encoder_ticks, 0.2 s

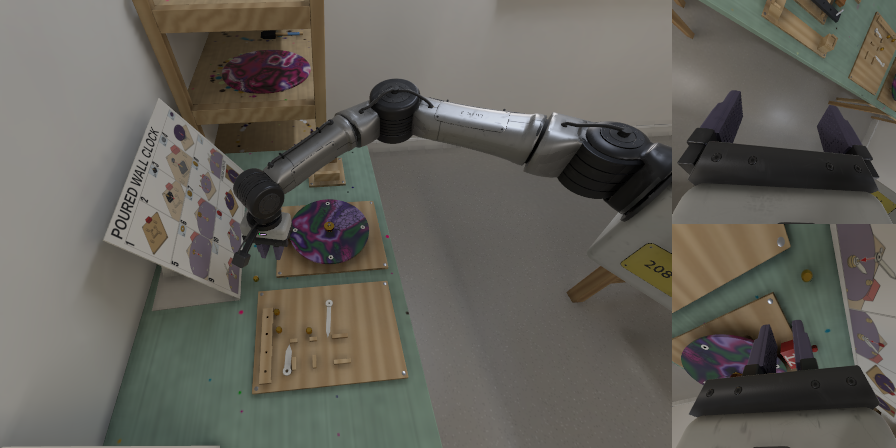R joints 84 72 -94 72 94 -77 138, 511 -604 60, 4 5 -100, 67 -74 -1, 23. L joints 70 52 -44 127 81 -89 -129, 467 191 274, 43 -39 -81, -35 -90 25, 94. Torso joints 338. Base. Camera 659 -209 659, -40 -47 -79, -76 64 1
3004,2869,973,2869,3120,1168,3613,23,2846,2637,1543,3499,2971,1035,585,94,338,0,0,2048

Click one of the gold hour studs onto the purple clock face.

2994,2795,971,2750,3142,1185,3581,23,2845,2638,1543,3500,2971,1035,586,94,338,0,0,2048
